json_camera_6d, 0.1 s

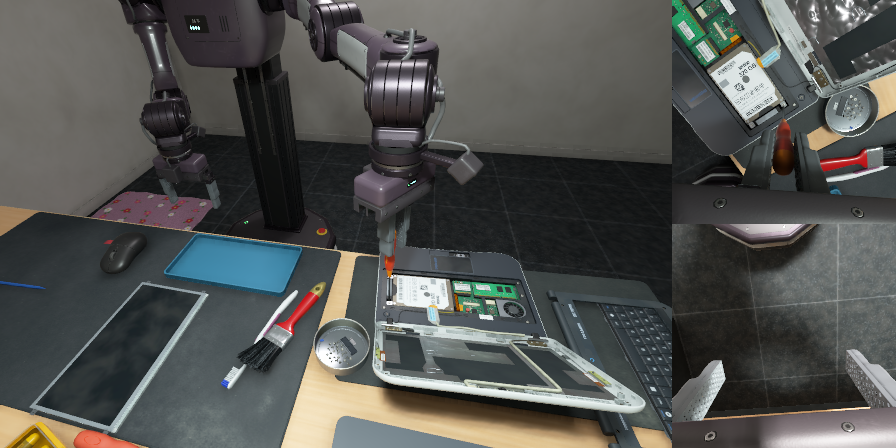R -353 -59 828, 4 78 63, 97 11 -20, 110. L 83 27 484, 6 82 57, -73 42 -53, 17. Camera 1227, -4 -78 -63
{"right": {"position": [-0.353, -0.059, 0.828], "rotation": [0.228, -0.618, 0.753, 0.973, 0.114, -0.201], "gripper": 0.110}, "left": {"position": [0.083, 0.027, 0.484], "rotation": [0.678, 0.390, -0.623, -0.733, 0.425, -0.531], "gripper": 0.017}}

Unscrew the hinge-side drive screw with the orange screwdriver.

{"right": {"position": [-0.353, -0.059, 0.828], "rotation": [0.228, -0.617, 0.753, 0.973, 0.114, -0.202], "gripper": 0.110}, "left": {"position": [0.083, 0.029, 0.485], "rotation": [0.678, 0.390, -0.623, -0.733, 0.424, -0.531], "gripper": 0.000}}
